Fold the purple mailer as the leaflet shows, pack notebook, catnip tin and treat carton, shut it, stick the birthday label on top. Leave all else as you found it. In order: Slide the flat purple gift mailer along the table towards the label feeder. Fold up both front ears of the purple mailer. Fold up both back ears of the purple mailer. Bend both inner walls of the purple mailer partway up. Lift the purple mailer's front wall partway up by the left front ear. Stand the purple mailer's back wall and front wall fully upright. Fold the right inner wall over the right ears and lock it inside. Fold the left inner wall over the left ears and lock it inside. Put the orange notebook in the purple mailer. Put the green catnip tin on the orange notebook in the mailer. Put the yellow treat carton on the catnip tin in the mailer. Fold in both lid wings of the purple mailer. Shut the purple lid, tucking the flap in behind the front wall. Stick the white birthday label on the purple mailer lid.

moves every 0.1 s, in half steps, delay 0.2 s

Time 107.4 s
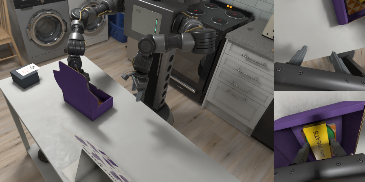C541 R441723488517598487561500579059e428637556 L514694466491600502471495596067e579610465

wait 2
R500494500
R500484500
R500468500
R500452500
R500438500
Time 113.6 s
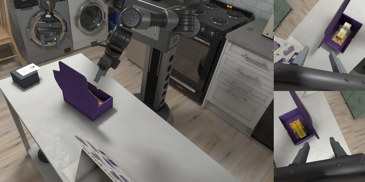C541 R403655499510587451417481448059e409589597 L471655446461592494529519594060e556594476

hold
R500506500 L500506500
R502520501e500518500 L500518500e502514501
R500536500e500534500 L500536500e504530501
R500552500e498546501 L501552498e502544499
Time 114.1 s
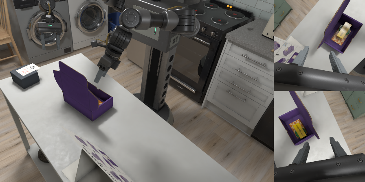C541 R403656499510587451417481448059e409589597 L471656446460592494529519594060e556595476

R500550500e498544501 L500550500e503546497
R500542500e499540502 L500542500e502542499
R499536502e502538501 L499536502e502538501
R501536502e502540501 L499536502e499538502
R502536501e502540501 L500536500e499540502
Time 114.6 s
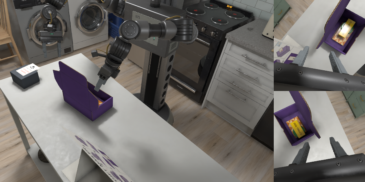C541 R403667499510587451416481448059e408599597 L471667446461592494529519594060e556604475

R500530500e504536501 L500530500e499536504
hold
hold
hold
hold
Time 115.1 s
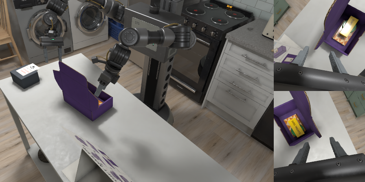C541 R403675499510587451417481448059e409608597 L471675446460592494529519594060e556613476

hold
R499506496 L499506498
R504522486 L490522497
R508540477 L482542497498502501500
R507550473 L478552496
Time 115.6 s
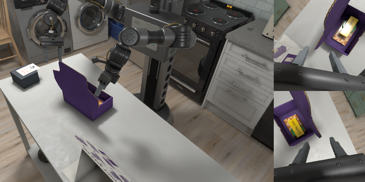C541 R403675499510587451417481448059e409608597 L471675446460592494529519594060e556613476

R505548472 L481548495
R507544475 L480544497
R506538479 L482540497
R504524486 L488526499
hold
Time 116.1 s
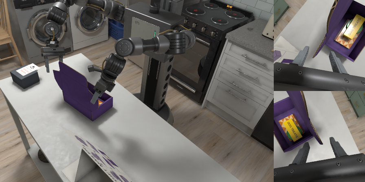C541 R405687493510587451417481448059e409614590 L466687445460591493529520593060e552620474

hold
R501498502
hold
hold
L500500500
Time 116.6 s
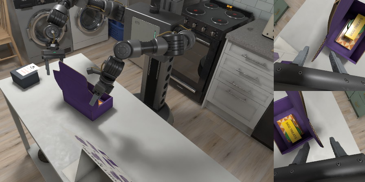C541 R405689491510587451417481448059e409616588 L465690445460591493529520593060e550622474

L501496502
hold
L502496501
hold
hold
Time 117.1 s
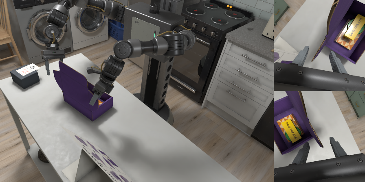C541 R405689491510587451417481448059e409616588 L465689445460591493529520593060e551622474

hold
R503498503498500501460 L501502504500500500460
R508498508498500501460 L504504507502500501460
R514500516500500500460 L510504515502500501460
R521502522500500500460 L515502523500500500460
R526504528500500500460 L519504530500500500472
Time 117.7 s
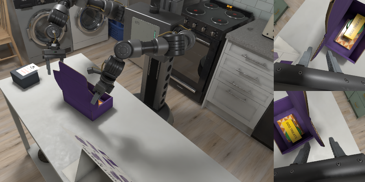C541 R406689492510586450417480449048e408616589 L465690446460591494529519594035e551622474

R528506533500502500500 L520506532500498500500
R526506526496514499500 L514504525499484504500
R519506515492530498500 L509504519500470508500
R518506511491538495500 L506504516502462509500
R518506509491540495500 L504504518504460509500
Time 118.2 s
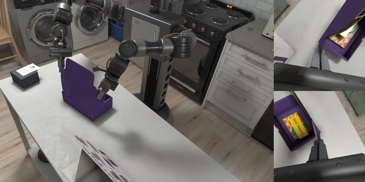C541 R412690499507585448413479455002e405615596 L469691453458591491523520595002e558622471

R519506507489538495500 L502504517503460511500
R519508507489538495500e505494495 L502504517503460511500
R519506505489538495500e512492487 L502506517503462511500
R520506503491538495500 L500506516503462511500
R520506501491538495500 L500506516503462511500
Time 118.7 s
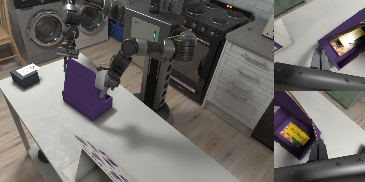C541 R416692501493581441403481485002e404615598 L470692457456587478490519598002e562624469

R520506501489538495500 L498504516503462511500
R520506501489538495500 L498504516505462514500
R519506499489538495500 L496506515505462514500
R519506497489538493500 L494506515505462514500e470494513
R518506496489538493500 L494506515505464514500
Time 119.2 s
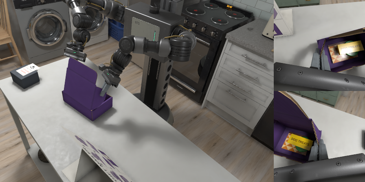C541 R422693502474575439404487524002e409613591 L470693461456582464453513587002e558625470

R518506495489538493500 L494504515505464514500
R518504495489536493500 L494504515505464514500e463480523
R517504492488536492500 L492504514504464516500e461470529
R516506494487534494500 L492504514504466516500e463468531
R514512502482524504500 L498510514493478517500e471484521
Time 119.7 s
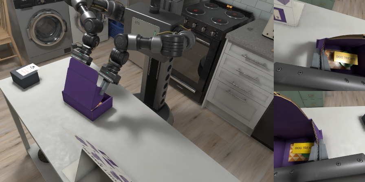C541 R426694500459571442417497556002e418612579 L468694464461579453425503567002e550623474

R512520509480510513500 L507516514483492518500e480500511
R511526513476502520500e546518452 L510522515476500520500e480510505
R509526513478500521500e566514441 L510524515476502520500e471506515
R507524512482496522500e578510440 L511522511477506515500e465498522
R503520511486492521500e579510447 L510518509479508509500e470502519
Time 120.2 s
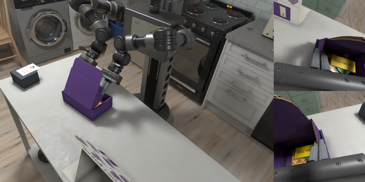C541 R430699502447556436425504566002e429614567 L469698467455565439418497557002e542620479

R500514506494494515500e553508467 L507512506488506505500e483506508
Re523502485
L499502502500502500500
hold
R500500500
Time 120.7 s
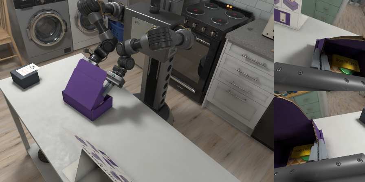C541 R430702504444543429422501562002e443616557 L471701469449554433420499560002e536620483

R500500500502500501500
hold
hold
L500502500502502501540
L502502501502502501540
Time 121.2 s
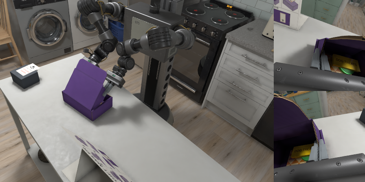C541 R430702504444543429422501562002e443616557 L471701469449554433420499560002e536620483

L505502497502500501540
L507498496502500499540
L515490506508500494540
L521482516513500489540
R498500501501498502500 L525478523516500488528
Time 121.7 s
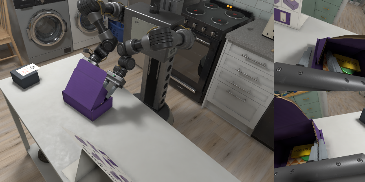C541 R430702504444544429422501562002e443616557 L472701468449555434420499560049e537620482

L527478524518500486500
R498500501501498502500 L532472521524496488500
L537468518529488491500
L537468510530480498500
L535470501526476503500
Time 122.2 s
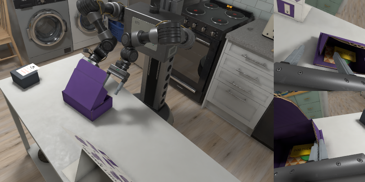C541 R430702504445544429421499561002e442616558 L479695474457571444419497558084e546612481

L533472494526474505500
L533472492525472507500
L531472494525470507500e546478498
L528470495525470507500e544470506
L522470496525472507500e541466511
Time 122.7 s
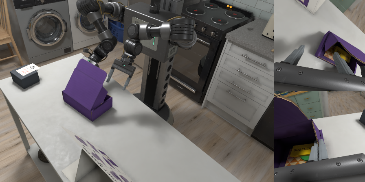C541 R430702504445544429421499561002e442616558 L487688474465581453409484539084e558606479

L518470495525472509500e537474508
L509468496525472509500
L503468497525472507500
L494468498525472507500
L486466498525472507500
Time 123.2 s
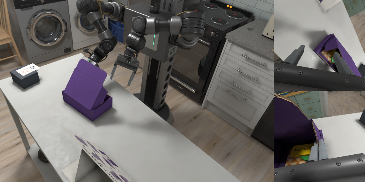C541 R430702504445544429421499561002e442616558 L492680473470588463405471510084e568600481

L480464499525472507500
L473464499525472509500
L469464500523472508500
L465464501523472506500
L458466503525472507500
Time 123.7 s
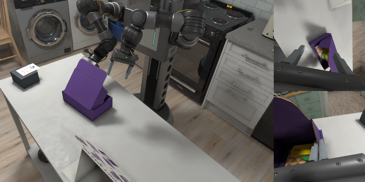C541 R430702504445544429421499561002e442616558 L488670472471593478409466476084e569599481

L451470505525472509500
L439478512525472509500
L424484519523472508500
L410496527521476506500
L396508532519478505500
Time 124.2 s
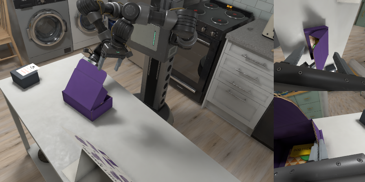C541 R430702504445544429421499561002e442616558 L475662474469595491421469446084e560599483

L391514535517480507500e405522538
L393514535515482506500
L395514536515482506500
L399514535515482506500
L434510522509488505500
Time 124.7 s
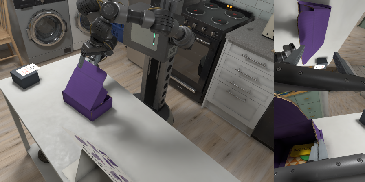C541 R430702504445544429421499561002e442616558 L449664483466594500434476428084e537604492

L475502508
hold
hold
hold
L502508507500502500500
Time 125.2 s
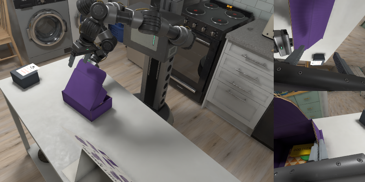C541 R430702504445544429421499561002e442616558 L438666486463593503440479423084e524609501

L507516514
L510518515500502500500
L511516513
L512520518
L515526521
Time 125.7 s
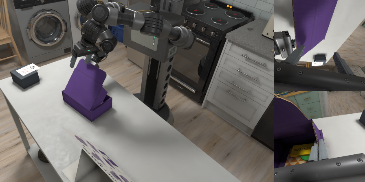C541 R430702504445544429421499561002e442616558 L439669489463593504439479423084e526610498

L516534519
L514540516
L511546511
L506548508
L502548501
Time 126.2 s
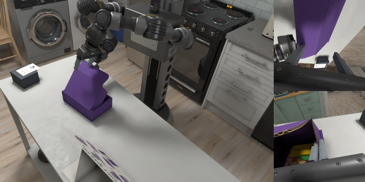C541 R430702504445543429421499561002e443617557 L442676493463593504439479423083e530613492

L499546498
L496540493
L494532492e497514497
L495520495
L499508498
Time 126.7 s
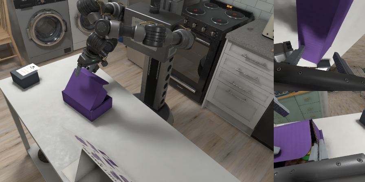C541 R430702504445543429421499561002e442616557 L442686493463593504439479423084e530620488

L503492503
L507482506
L507474506
L503474503
L502484501
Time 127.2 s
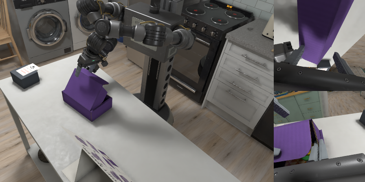C541 R430702504445544429421499561002e442616558 L443685494464593504439479423084e530619488

hold
hold
R500500500500500500514
hold
R499500502
R499502504
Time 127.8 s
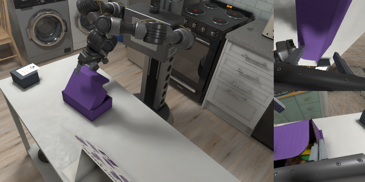C541 R430702504445544429421499561002e442616558 L443682494464593504439479423084e530617489

R505504512505500495500
R512504518513500491500
R518502526519500484500
R522502533522500481500
R516502533519498476500
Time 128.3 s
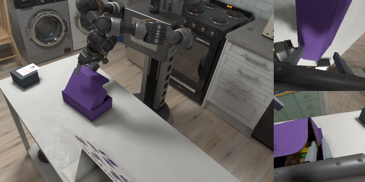C541 R431703506446548431421499561016e440615560 L443682494464593504439479423084e530617489

R508502531514498473500
R491504527504496470500
R478504521494494467500
R469506516490494466500e374544619
R468506512491494464500e388554623
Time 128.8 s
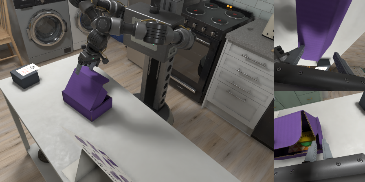C541 R434703513458566438420505560016e424610574 L443682494464593504439479423084e530617489

R472506497493494465500e411558608
R474508483499492465500e435556586
R475510470503492466500e457550559
R475512464506492464500e474538536
R475512462506492464500e483534518
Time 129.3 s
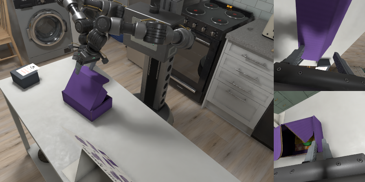C541 R427705514484572432424535555016e400623601 L443682494464593504439479424084e530617489

R477512461507494467500e488532505
R489516464504496476500
R501522467501496488500
R506524479501498496500
R505524491
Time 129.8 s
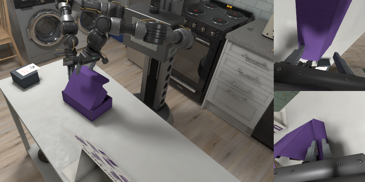C541 R421708505510576436433553553016e395632604 L443682494464593504439479423084e530617489

R501520498
R499516502
R499512502
R499514502
hold
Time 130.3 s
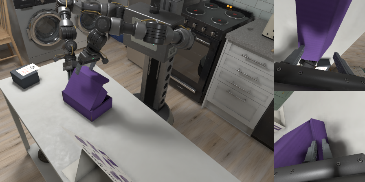C541 R422713502512576436434554552017e395636601 L443682494464593504439479423084e530617489

hold
hold
L499510498
L499520498500498500500
L501536498
